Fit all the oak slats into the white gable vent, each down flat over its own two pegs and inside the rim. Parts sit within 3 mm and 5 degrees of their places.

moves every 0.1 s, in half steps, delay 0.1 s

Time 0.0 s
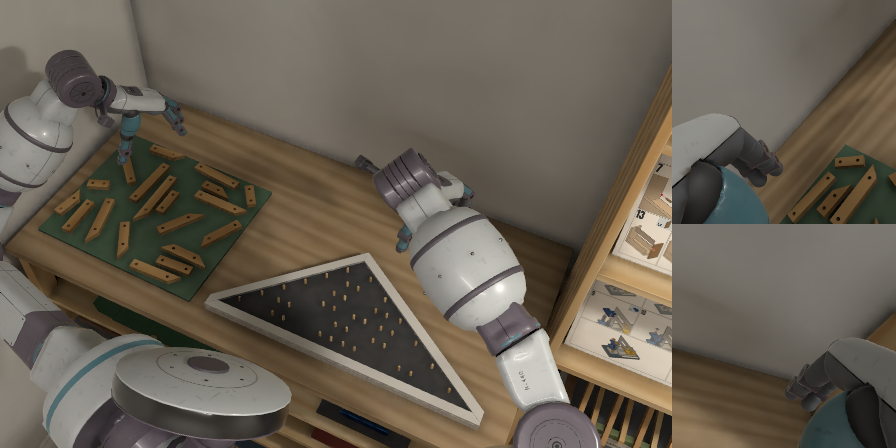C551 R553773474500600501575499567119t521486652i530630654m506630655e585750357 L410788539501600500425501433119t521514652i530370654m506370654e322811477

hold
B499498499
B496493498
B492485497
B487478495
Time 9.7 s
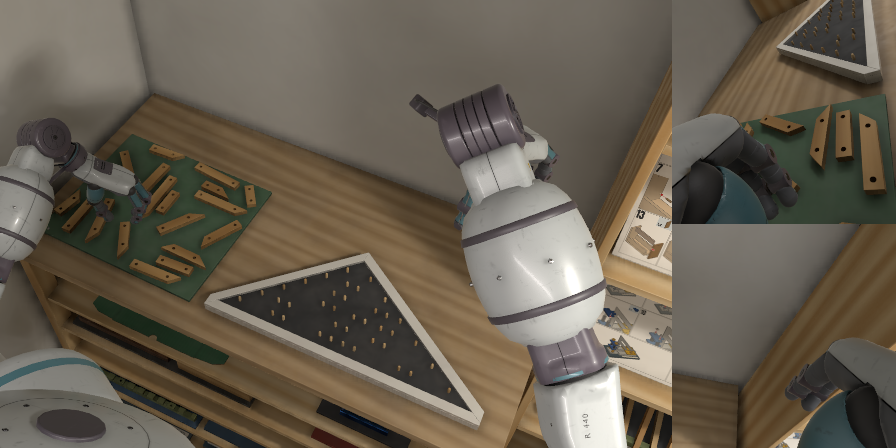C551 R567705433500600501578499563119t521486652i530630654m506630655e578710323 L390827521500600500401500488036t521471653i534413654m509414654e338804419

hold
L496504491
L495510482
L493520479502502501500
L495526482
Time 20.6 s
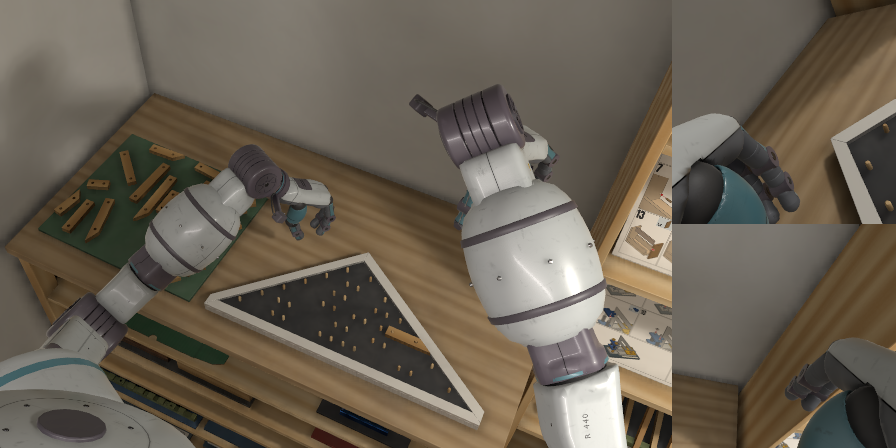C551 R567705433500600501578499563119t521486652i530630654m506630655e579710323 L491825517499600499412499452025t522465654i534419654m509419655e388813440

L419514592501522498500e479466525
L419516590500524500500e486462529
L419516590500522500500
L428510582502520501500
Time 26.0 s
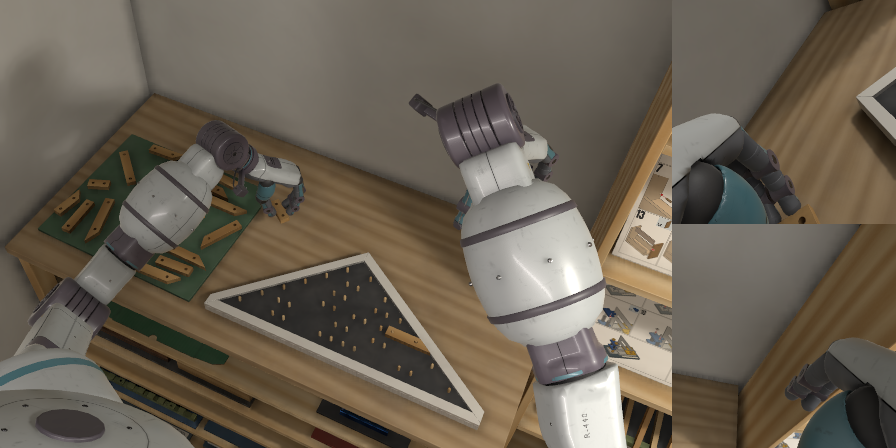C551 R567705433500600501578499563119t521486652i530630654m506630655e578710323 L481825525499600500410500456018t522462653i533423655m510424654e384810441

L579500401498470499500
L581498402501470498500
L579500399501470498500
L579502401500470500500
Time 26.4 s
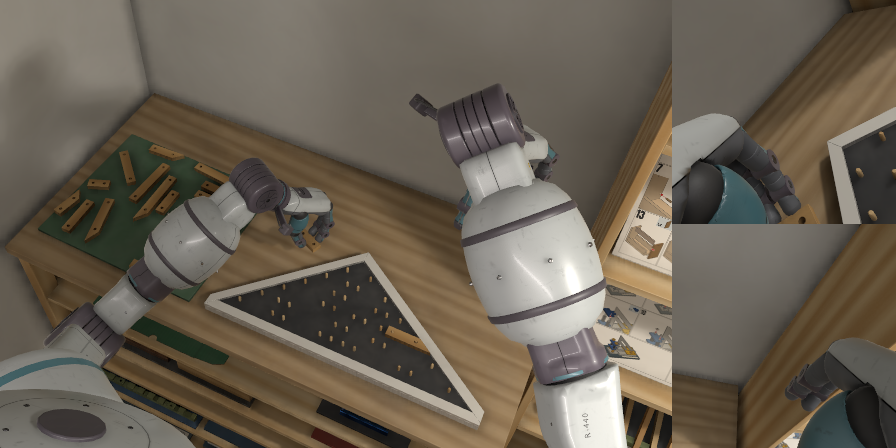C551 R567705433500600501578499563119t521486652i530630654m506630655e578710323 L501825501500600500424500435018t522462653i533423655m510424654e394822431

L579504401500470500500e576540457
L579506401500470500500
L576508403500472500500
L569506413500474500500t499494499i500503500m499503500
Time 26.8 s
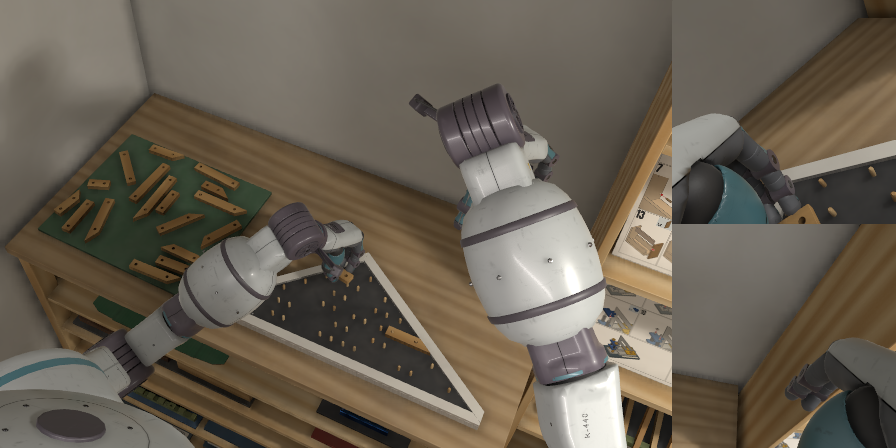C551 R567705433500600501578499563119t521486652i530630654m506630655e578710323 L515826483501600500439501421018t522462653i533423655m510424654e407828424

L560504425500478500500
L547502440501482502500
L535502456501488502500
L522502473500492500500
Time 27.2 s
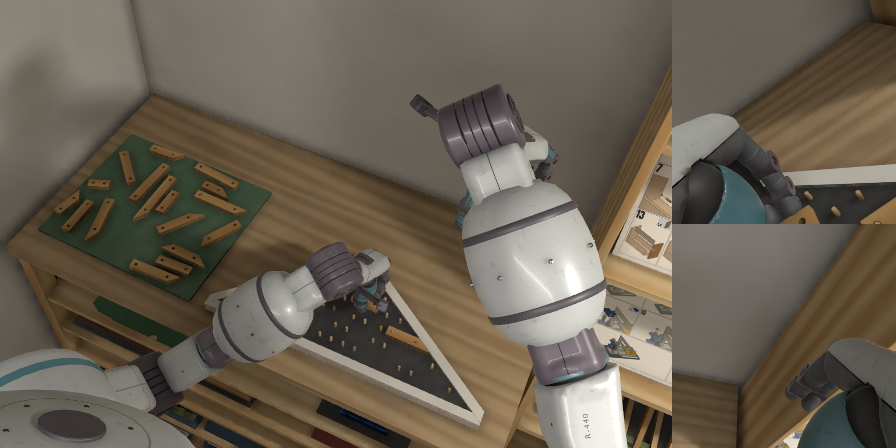C551 R567705433500600501578499563119t521486652i530630654m506630655e578710323 L529826466500600501454501411018t521463653i534424655m509424656e423833415

L511502484
L504500493
L503500497500500500500
hold
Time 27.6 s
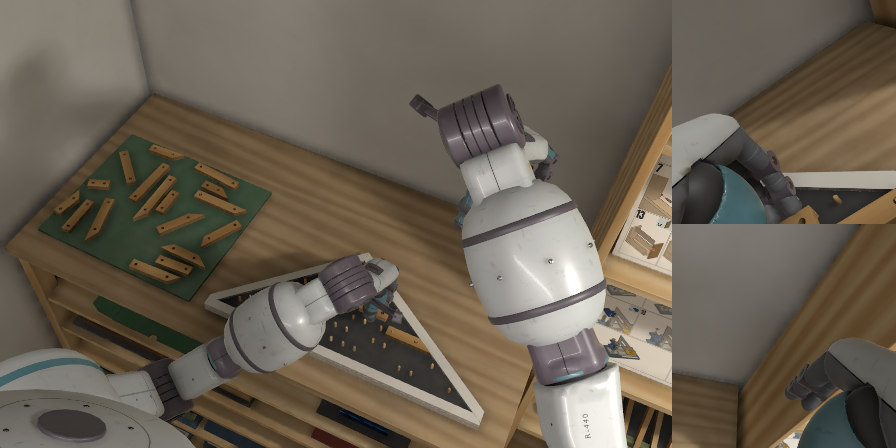C551 R567705433500600501578499563119t521486652i530630654m506630655e578710323 L532827463501600501457501410018t521463653i534424655m509424656e425833413

hold
hold
L499502498
L498506493
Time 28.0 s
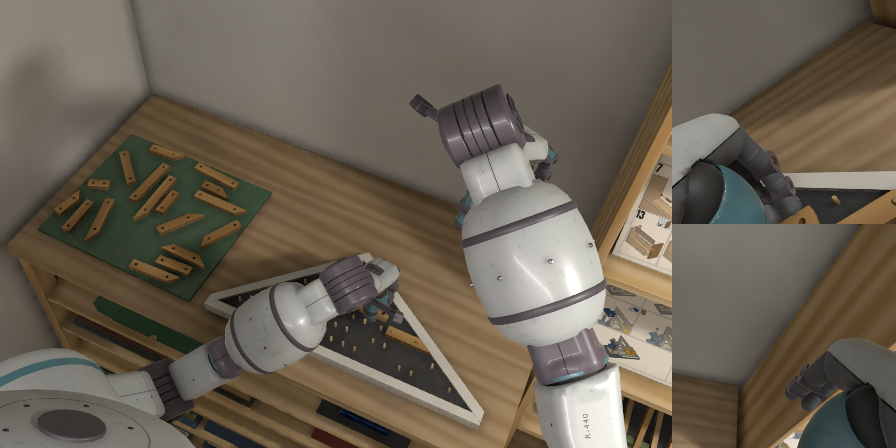C551 R567705433500600501578499563119t521486652i530630654m506630655e579710323 L532827462501600501457501410018t520463653i534424655m509424656e425834413

L498512491
L498516491
L499522496
L501524498t501494499m500503498
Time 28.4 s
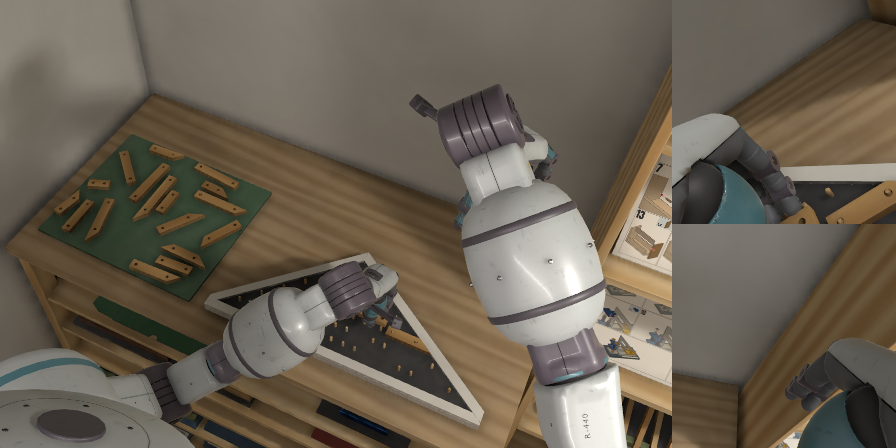C551 R567705433500600501578499563119t521486652i530630654m506630655e578710323 L532829461501600501457501410018t520463653i534424655m509424656e424834412

L500520500
L500516500
L500512500
L500510500
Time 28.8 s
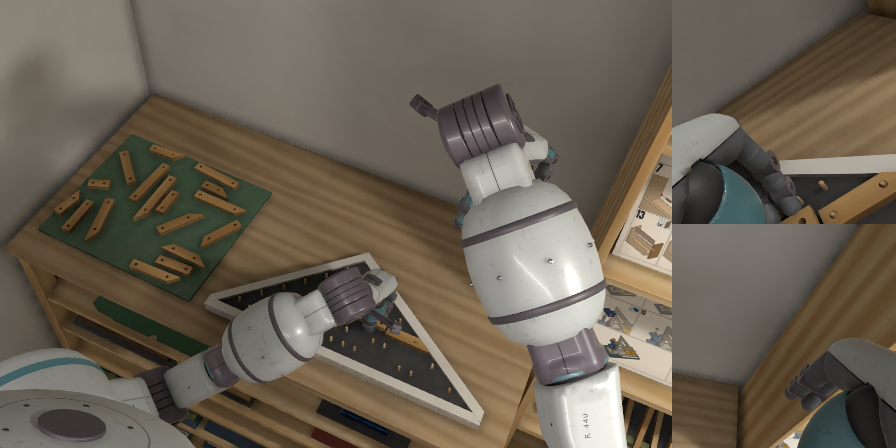C551 R567705433500600501578499563119t521486652i530630654m506630655e579710323 L532833461501600501457501410018t521463654i534424655m509424655e423836410

L500512500
L500516500
L500512500
L500506500
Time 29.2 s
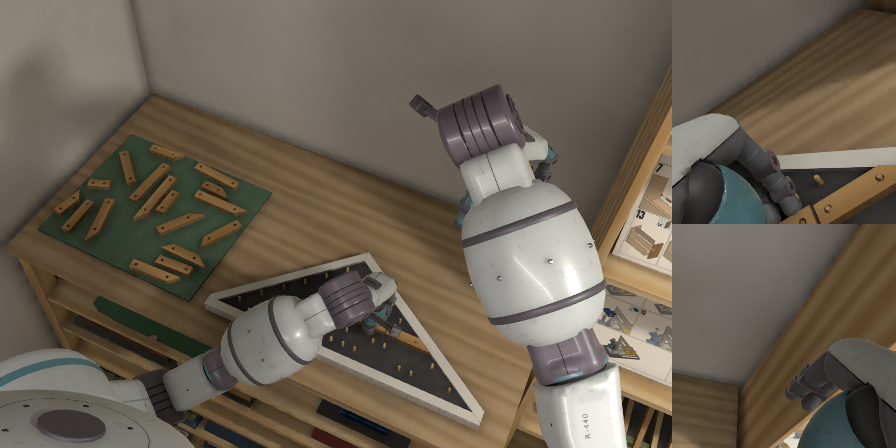C551 R567705433500600501578499563119t521486652i530630654m506630655e579710323 L532836461501600501457501410018t521463654i534424655m509424654e422836409

L500506500
hold
hold
Lt501495499i500502499m500502500
L499502502t500498500i500501500m500501500
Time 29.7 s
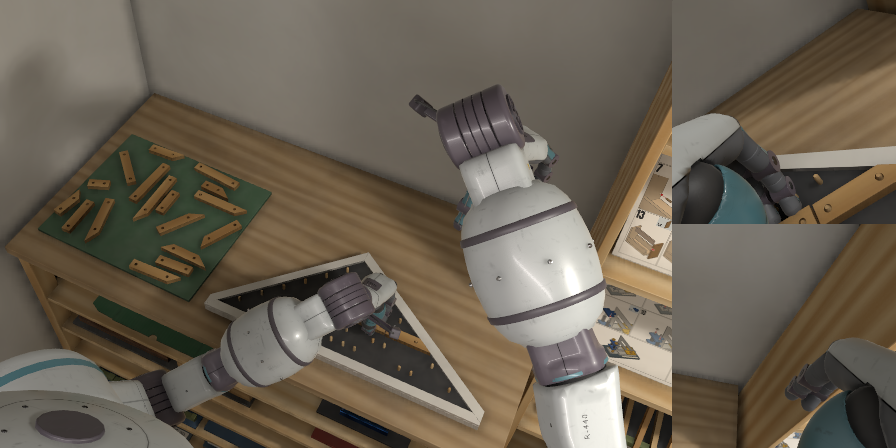C551 R567705433500600501578499563119t521486652i530630654m506630655e578710323 L532836461501600501457501410018t521463654i534424655m509425654e421836409

Lt500501500i500499500m500499500
L500500500
L500494500t500501500i500499500m500498500
L501484502i500498500m500498500
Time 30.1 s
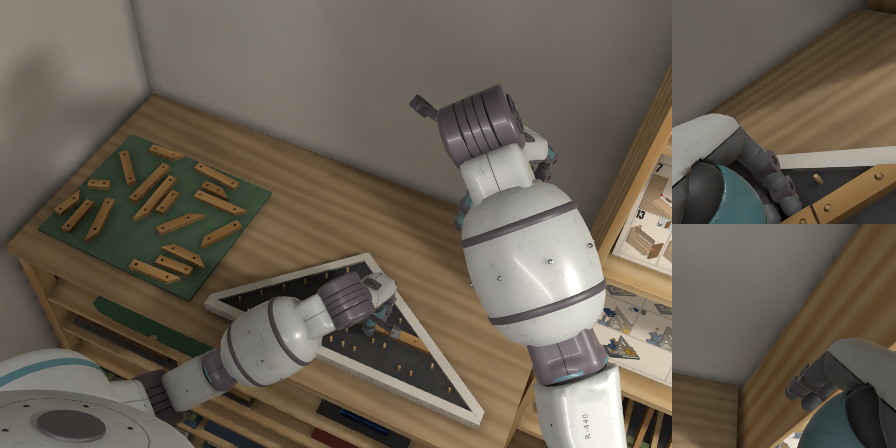C551 R567705433500600501578499562119t521486652i530630654m506630655e579710323 L532836461501600501457501410020t521464654i534423655m509424654e421836409

L501470502t500503500i500497500m500496500
L498460501500502500500t500502500i500496500e509488519
L486464506500508500500t500500499e491486525
L470472519500516500500
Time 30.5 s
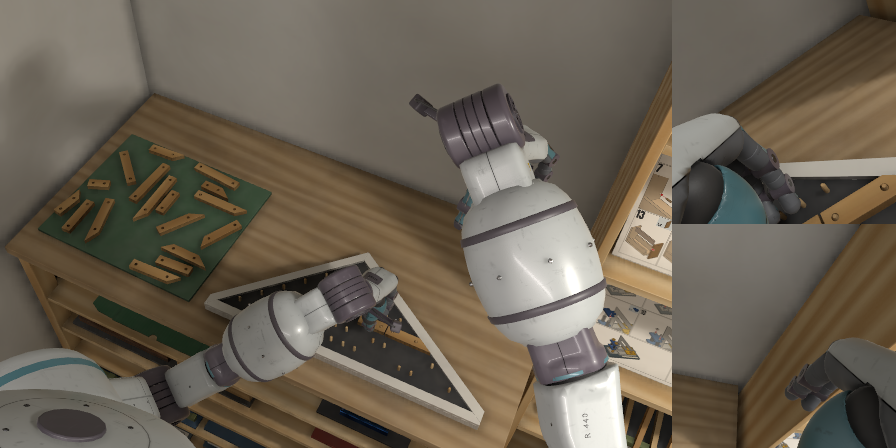C551 R567705433500600501578499563119t521486652i530630654m506630655e578710323 L531829461501600501456501410026t521466654i534419655m509420654e422834413

L445480535498530499500i500500499
L421488547498542501500
L401494560498552501500
L391494566498558499500
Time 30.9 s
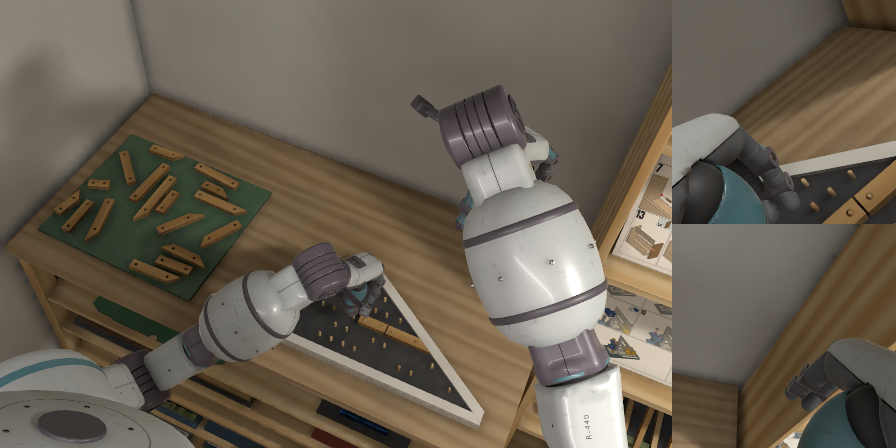C551 R567705433500600501578499563119t521486652i530630654m506630655e579710323 L521826467500600501439501421025t521465653i534419654m509419654e410832418

L385494570498562499500
L383496570498562499500
L385498570496562499500e388444532
L385500570496562499500e407446529
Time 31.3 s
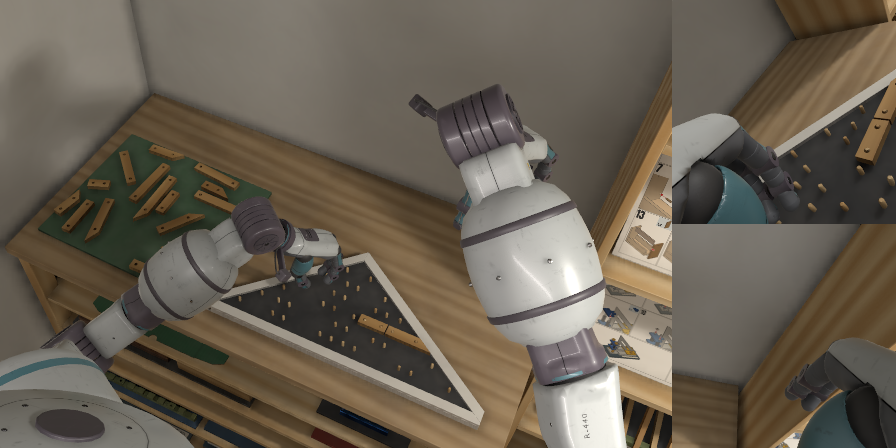C551 R567705433500600502578499563119t521486652i530630654m506630655e578710323 L497825481500600501411500455025t521465653i534419654m509419654e382822428

L385500570498562499500e424444529
L383502570498562499500e440442531
L385502572498562501500e458442534
L385506572498562501500e471442538
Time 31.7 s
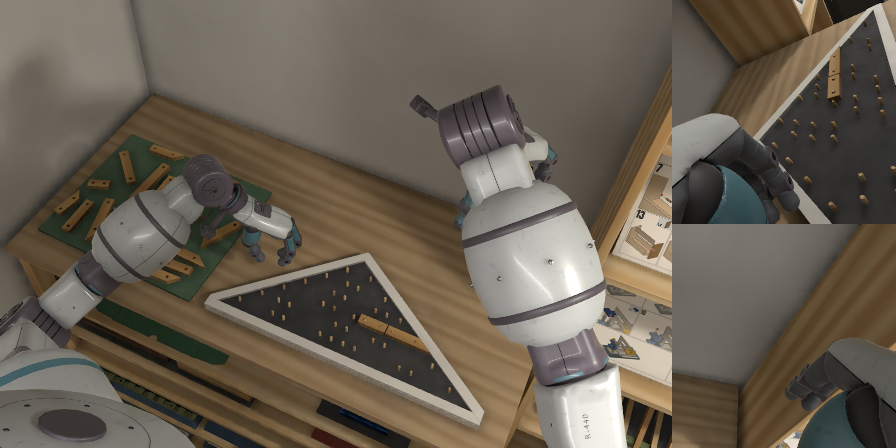C551 R567705433500600501578499563119t521486652i530630654m506630655e579710323 L473825495501600501400501499025t521465653i534419654m509419654e365811433

L385512570498562501500e483442541
L383514570498564501500e492440543
L385516570498564501500e493428550
L386516568499562504500e489410555
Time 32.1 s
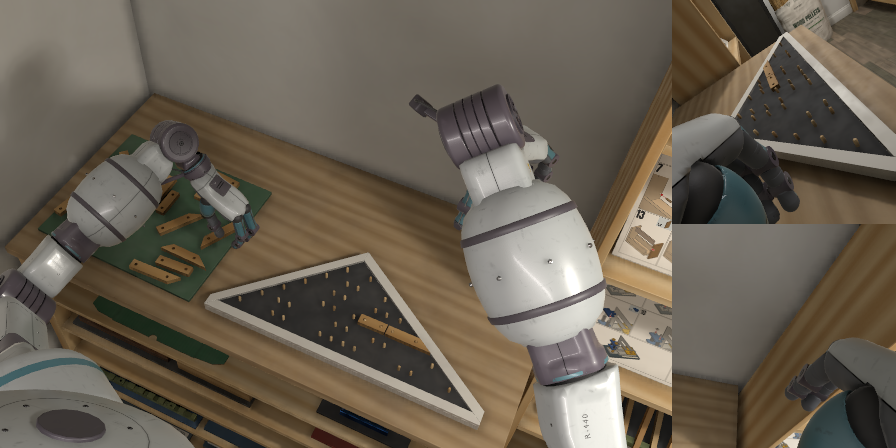C551 R567705433500600502578499563119t521486652i530630654m506630655e579710323 L446827511502600500413502549025t521465653i534419654m509419654e359795443

L396514561499554504500e487400555
L411508554499546502500e493402550
L429506541499536502500e500426537
L446502529499528502500e505450526
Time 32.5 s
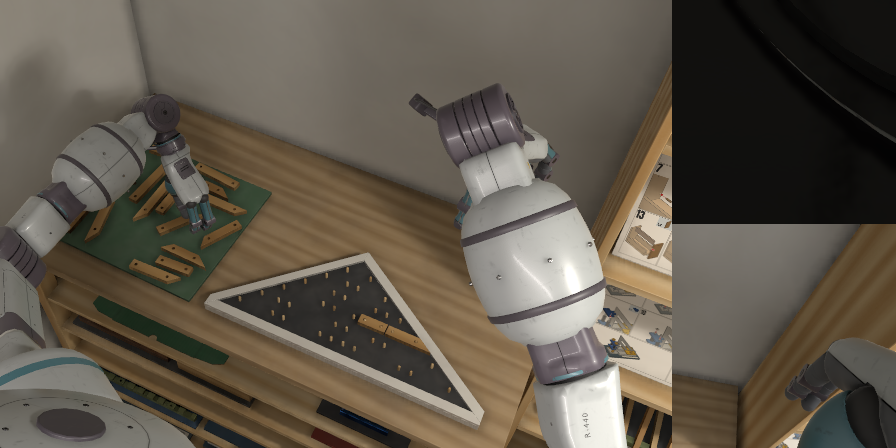C551 R567705433500600501578499562119t521486652i530630654m506630655e579710323 L426830523502600499437502578025t521465653i534419654m509419654e358776453

L468500520501518502500e506468516
L480500513501510502500e505478512
L490500506e500484506
L493502502499502502500e499488504
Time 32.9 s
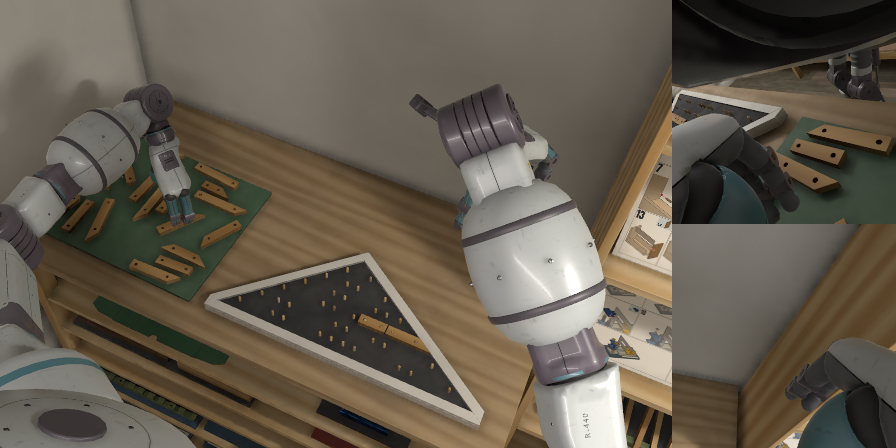C551 R567705433500600501578499563119t521486652i530630654m506630655e578710323 L419830527501600499447501585025t521465653i534419654m509419654e358772455

hold
hold
hold
hold
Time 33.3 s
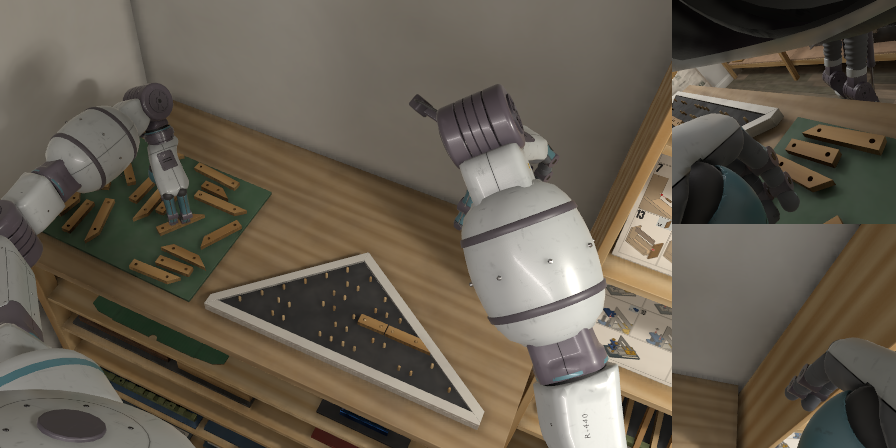C551 R567705433500600501578499563119t521486652i530630654m506630655e579710323 L419830527500600499448501585025t521465653i534419654m509419654e358770456

L503514503502502501500
L505528504
L505536504502502501500
L501534502
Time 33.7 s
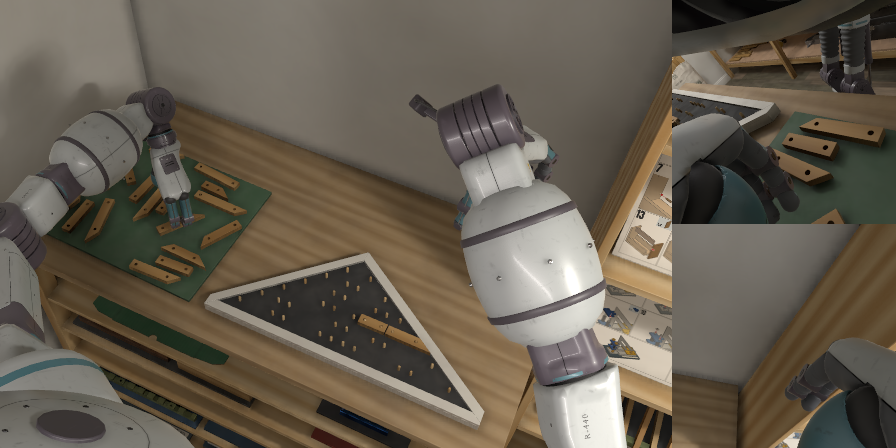C551 R567705433500600501578499563119t521486652i530630654m506630655e579710323 L419834528500600500449500586025t521465653i534419654m509419654e360772456

L500530500
L501524498
L500514500
L500508500
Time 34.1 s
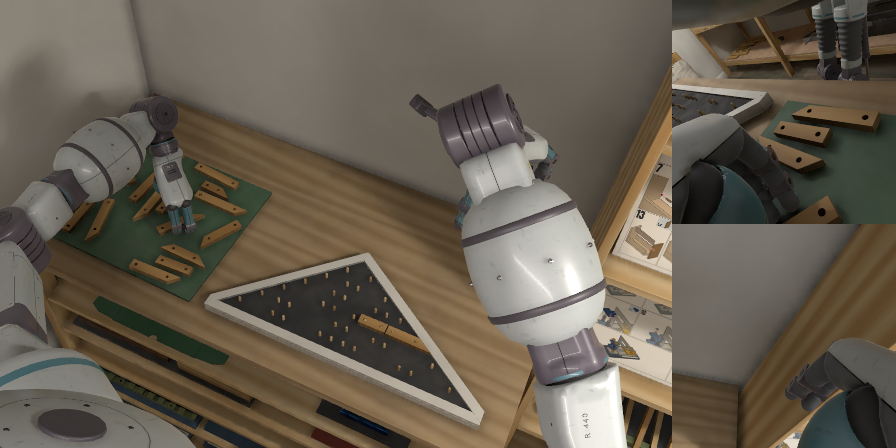C551 R567705433500600501578499563119t521486652i530630654m506630655e579710323 L420840528500600500449500586025t521465653i534419654m509419654e361774456

hold
hold
Lt500497500i500502500m500503500
L499500502t500496500i500504500m500505500
Lt500495500
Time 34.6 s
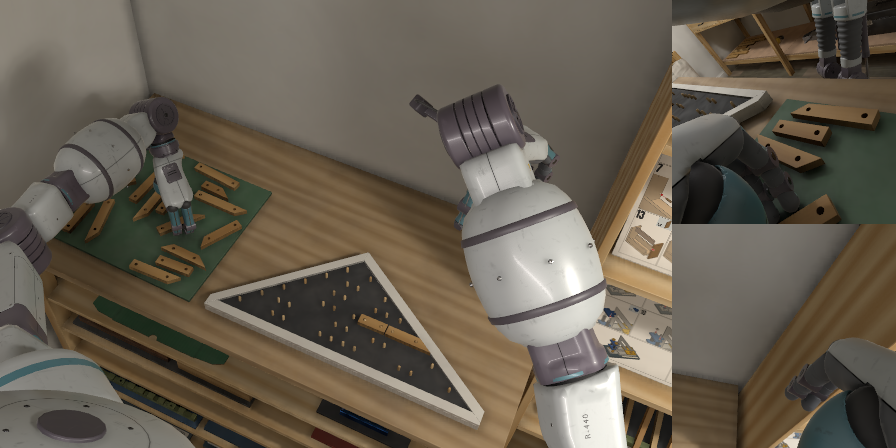C551 R567705433500600501578499563119t521486652i530630654m506630655e579710323 L420840528500600501449499586023t521464653i534420654m509421654e361775456

L500500500t500496500i500504500m500505500
Lt500499500i500499500m500501500
L500498500t501496499i499500500m500501499
L500494500
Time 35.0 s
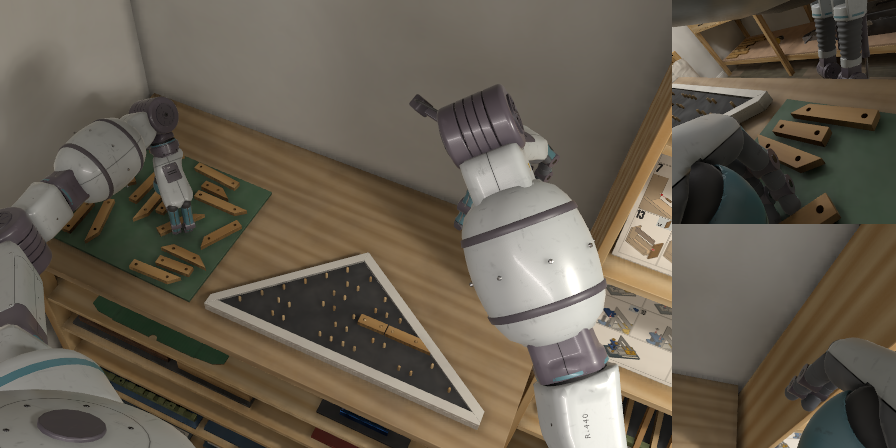C551 R567705433500600501578499563119t521486652i530630654m506630655e579710323 L419840528500600501449499586020t521463654i534422654m509424655e361774456

L500488500t500495499i500502500m500503499
L500478500t500496499i500503499
L502468499
L514458494500504500500
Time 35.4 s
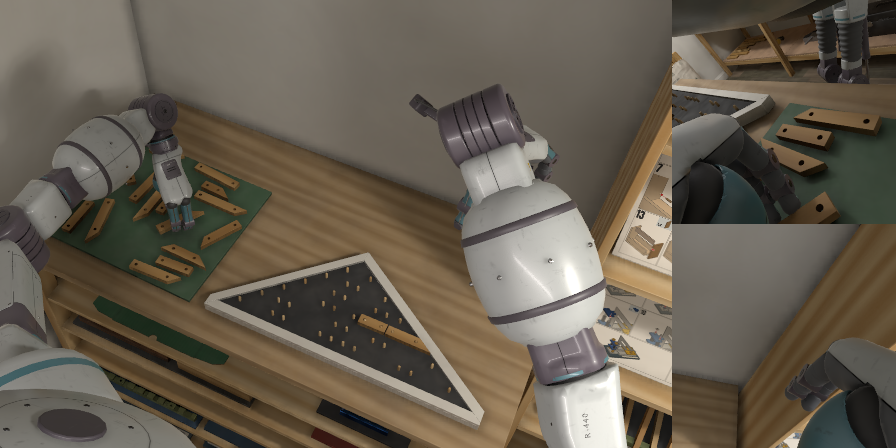C551 R567705433500600501578499563119t521486652i530630654m506630655e579710323 L420835528500600501449499586018t522462653i534422654m509424655e360773456

L529454485500508500500
L552462475498512499500e510484509
L574472464498518499500e523486515
L595482455500524500500e537498516
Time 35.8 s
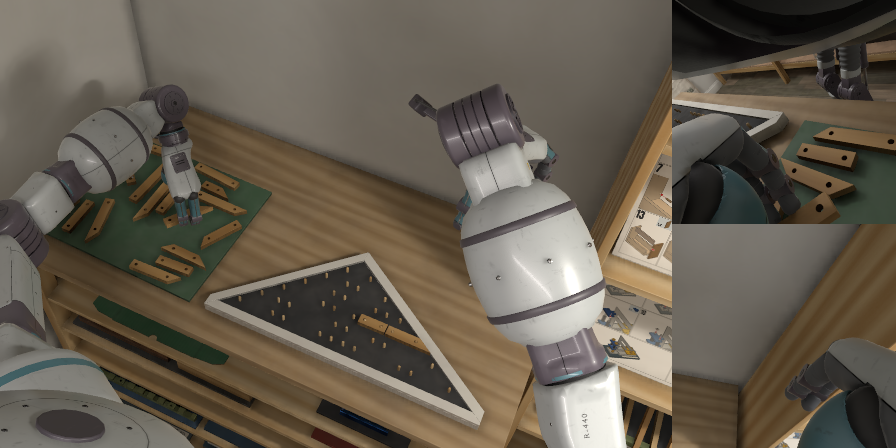C551 R567705433500600501578499563119t521486652i530630654m506630655e578710323 L430827523500600501457500590018t522462653i534423654m509424655e362770458

L605488450500526500500e549504518
L610494447498528499500e557500520
L609492449498528499500e563498521
L610498447498528499500e569500521
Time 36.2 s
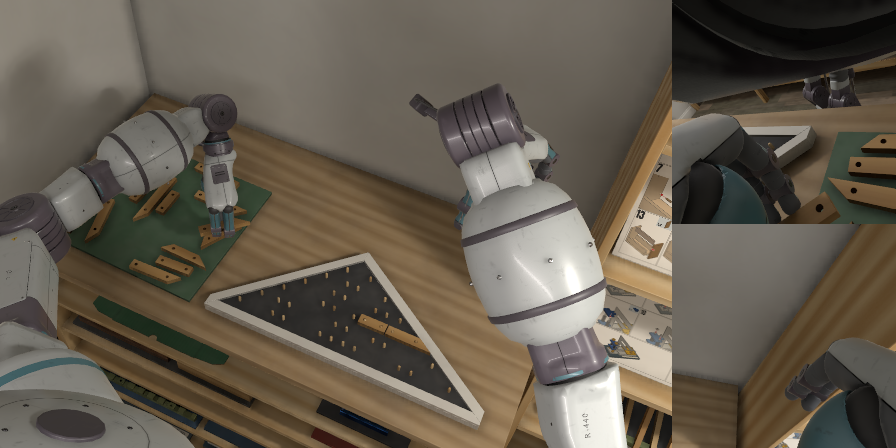C551 R567705433500600501578499563119t521486652i530630654m506630655e578710323 L453825512500600501476499597018t522462653i534423654m509424655e374770462

L610498447498528499500e574498518
L612496448499528498500e579496515
L610498447498528499500e583492514
L608504445498528499500e587484515
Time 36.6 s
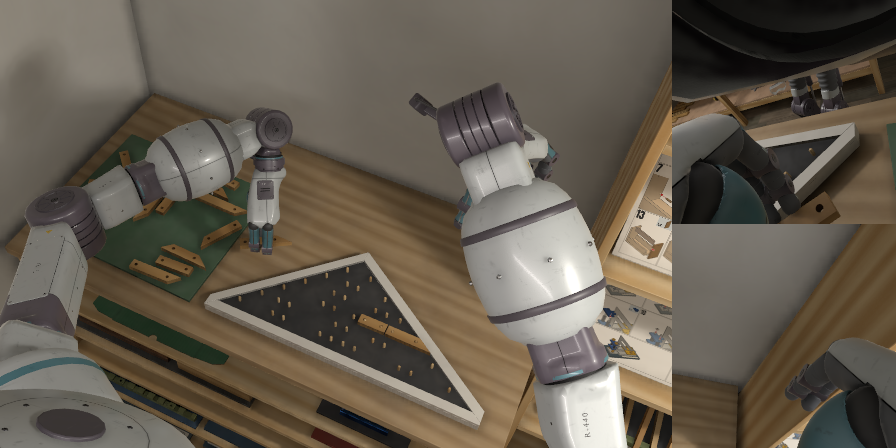C551 R567705433500600501578499563119t521486652i530630654m506630655e578710323 L477825501500600500497500600018t522462653i534423654m509424655e391769466

L610502447498528499500e590484512
R500498500500500500500 L609500449501526498500e595484509
R500502500 L610506447500526500500e601490501
L610506447500528500500e606484498
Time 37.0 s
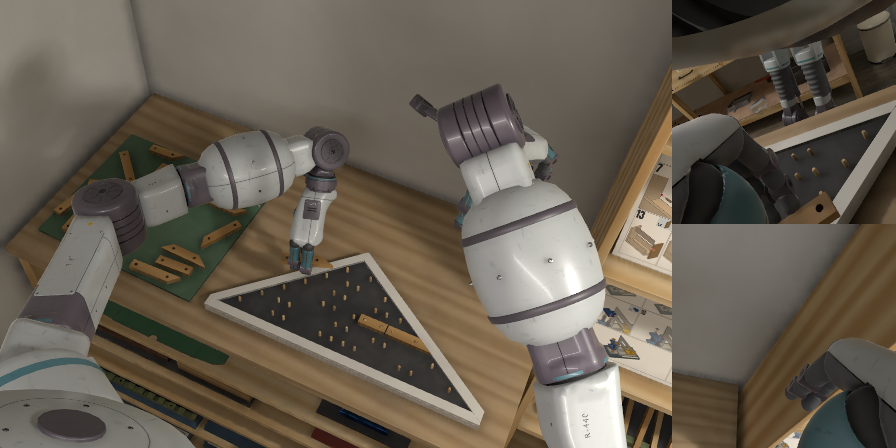C551 R567705433500600501578499562119t521486652i530630654m506630655e578710323 L500825490499600500517500598018t522462653i534423654m509424655e411766468

L608504447498528499500e609476495
L598506452500524500500e600476490
L588502460501522498500e592486484
L567502468501518498500e573494483
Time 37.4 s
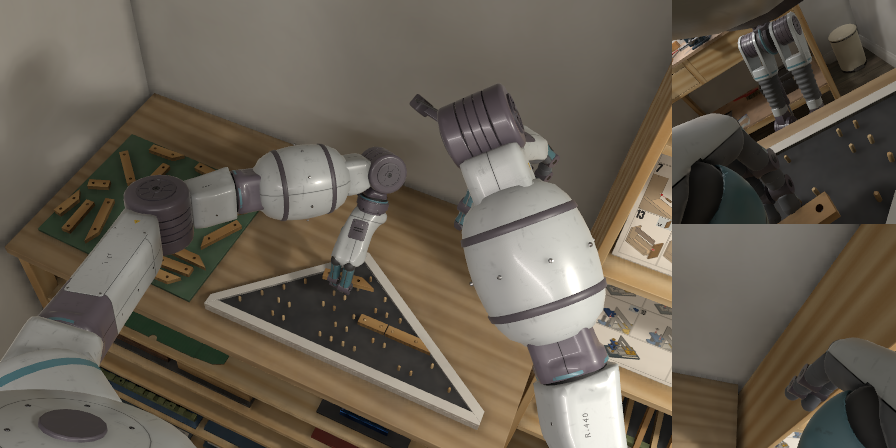C551 R567705433500600501578499562119t521486652i530630654m506630655e578710323 L519826481499600499534501594018t522462653i534423654m509424655e429762467

L548502476500512500500e556490486
L531500484500508500500t499496499i500501500e537486494
L519500491501506498500e521486498
L509500496
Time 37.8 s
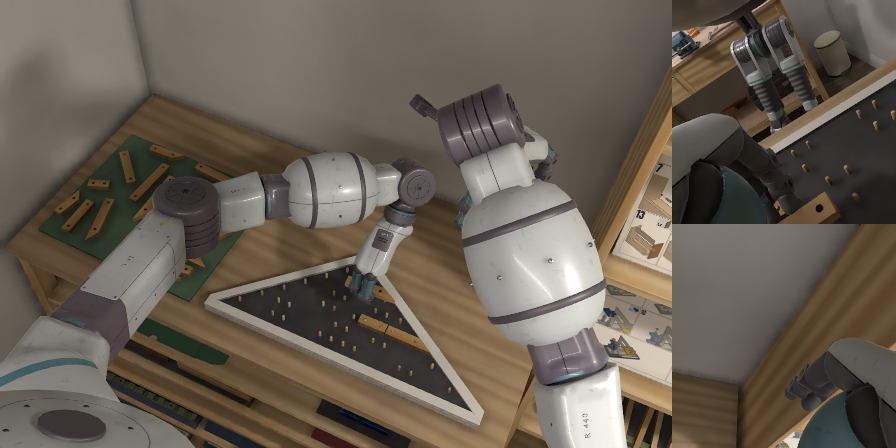C551 R567705433500600501578499562119t521486652i530630654m506630655e578710323 L530827476499600499543501590019t521462653i534422654m509424655e443759464

hold
L501500498
hold
L502500501
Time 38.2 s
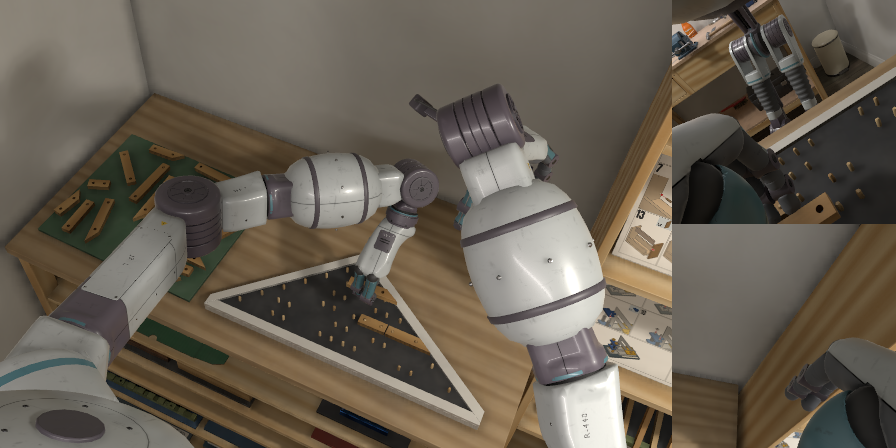C551 R567705433500600501578499562119t521486652i530630654m506630655e578710323 L530826475500600500543500590019t521462653i534422654m509424655e443759464

hold
hold
hold
L503502505500502500500
L507506512500504500500
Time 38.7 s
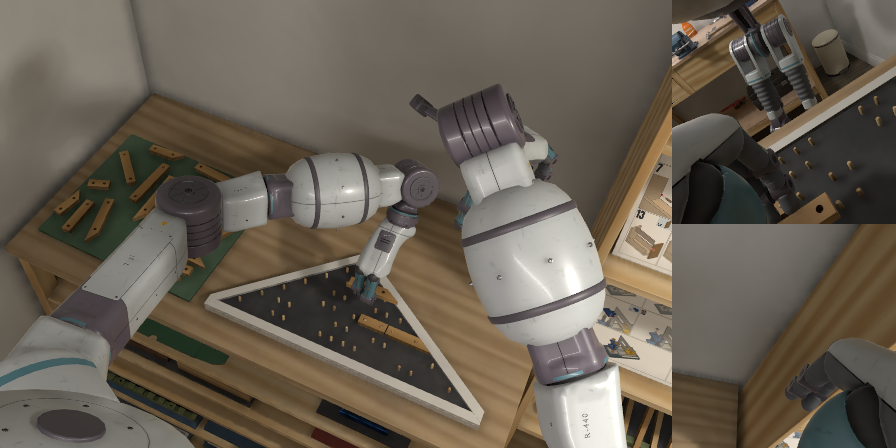C551 R567705433500600501578499562119t521486652i530630654m506630655e578710323 L530827476500600500543500590019t521462653i534422654m509424655e444759463

L511512513500506500500
L511516513502506501500
L506520508
L501522502
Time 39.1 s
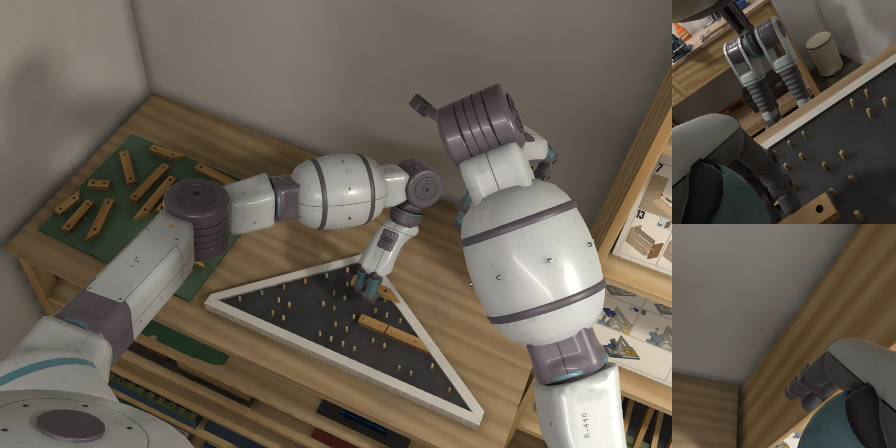C551 R567705433500600501578499562119t521486652i530630654m506630655e578710323 L532829478500600500546500589019t521462653i534422654m509424655e448760462

L498520499500500500500
L500514500
L500510500
L500510500
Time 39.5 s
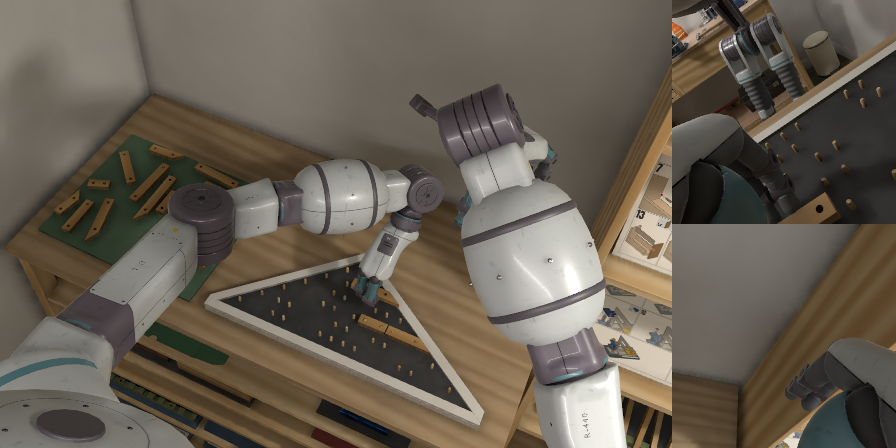C551 R567705433500600501578499562119t521486652i530630654m506630655e578710323 L532833478500600500546500589019t521462653i534422654m509424655e449762461

L500512500
L500514500
L500512500
L500508500
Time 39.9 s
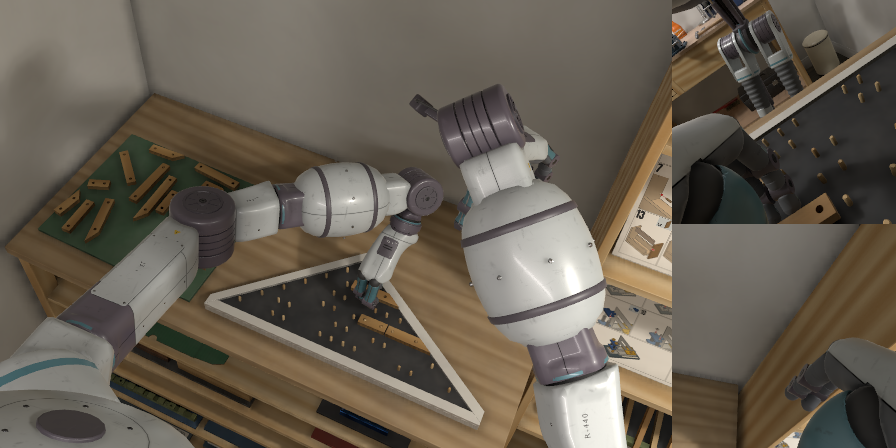C551 R567705433500600501578499562119t521486652i530630654m506630655e578710323 L532836478500600500546500589019t521462653i534422654m509424655e449763460

hold
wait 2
Lt500498500m500501500
L500498500t500499500i500500501m500501500
L500496500t500501500i500499500m500499500
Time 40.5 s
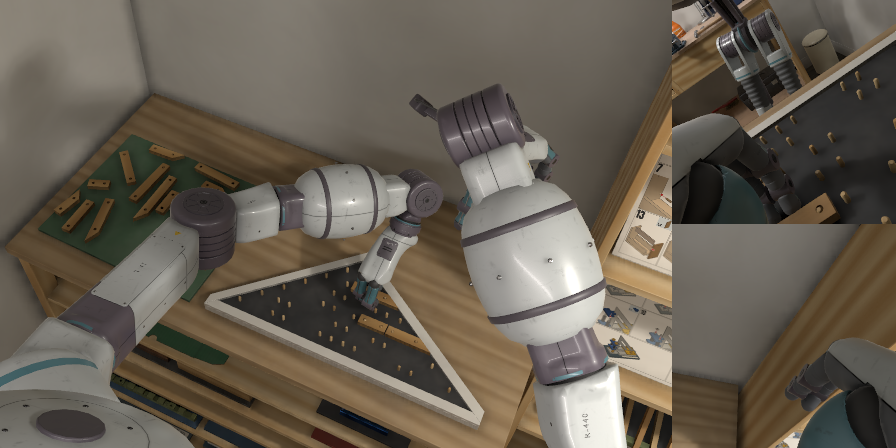C551 R567705433500600501578499562119t521486652i530630654m506630655e578710323 L532837478500600500546500589019t521463654i534422654m509424655e449763460

L500494500
L500492500t500501500i500498500m500499500
L500484500t500501500i500498500m500498500
L500472500t500502500m500497500e498482508
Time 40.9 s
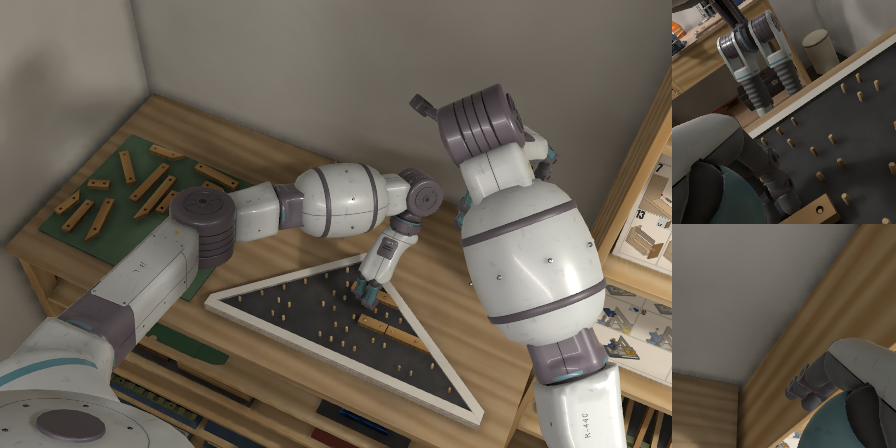C551 R567705433500600501578499562119t521486652i530630654m506630655e578710323 L532835478500600500546500589022t521464654i534421655m509422655e449762461

L499462502t500501500
L488464507500496500500t501500500
L469474514500488500500
L447482527500480500500
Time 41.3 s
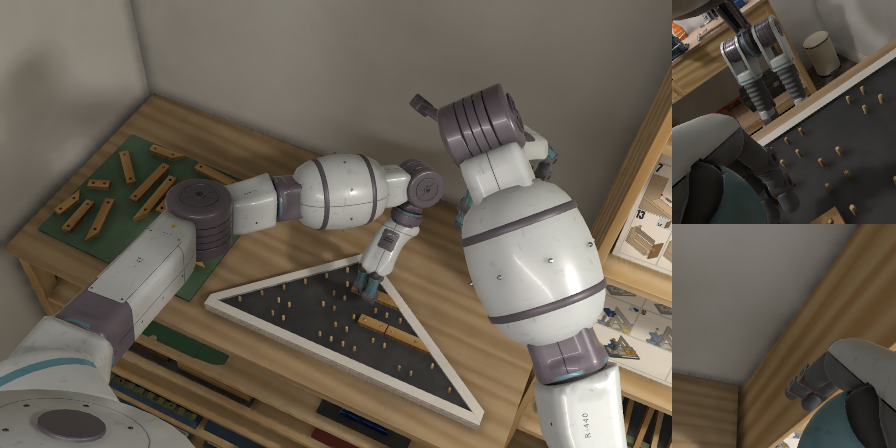C551 R567705433500600501578499562119t521486652i530630654m506630655e578710323 L531828479500600500545500590025t521465654i534420655m509420655e444759463

L425486538498472499500
L406492547498466499500e395494529
L396494554498462499500e385490527
L392494555498460499500e381490519
